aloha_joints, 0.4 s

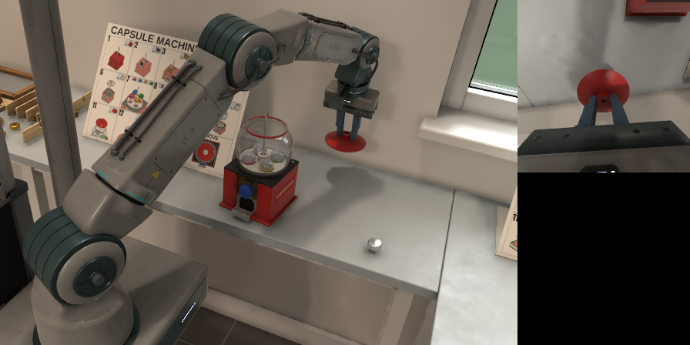R joints -65 45 4 63 2 61 -19, 311 639 138, 2 21 -98, -100 6 0, 23. Torso joints 394. Base. Camera 479 -426 718, -28 78 -56, 92 38 7
[-1.142, 0.786, 0.061, 1.091, 0.027, 1.059, -0.337, 0.21, 0.394, 0.000, 0.000, 0.000]

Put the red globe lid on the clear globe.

[-1.208, 0.500, 0.058, 1.321, 0.015, 1.117, -0.208, 0.00, 0.394, 0.000, 0.000, 0.000]
